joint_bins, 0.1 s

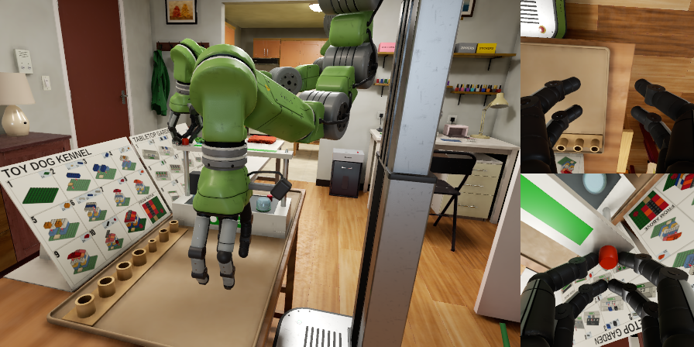R joints -33 16 49 44 117 132 116, 555 43 273, 17 -17 -97, 71 70 0, 18, tips 18 -16 145, 18 19 145, -18 8 146, -18 -7 145. L joints 69 -18 59 67 52 -137 -105, 223 559 197, 0 0 -100, -4 100 0, 60, tips 18 38 146, 18 -38 146, -18 -38 146, -18 38 146. Torso joints 832. Base. Camera 87 928 453, 22 -93 -29, -97 -24 3

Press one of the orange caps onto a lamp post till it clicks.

128 128 128 128 128 128 128 67 128 124 129 128 132 129 128 135 128 128 122 128 128 128 128 128 128 128 128 122 128 128 128 128 128 128 128 128 128 128 128 128 128 128 128 128
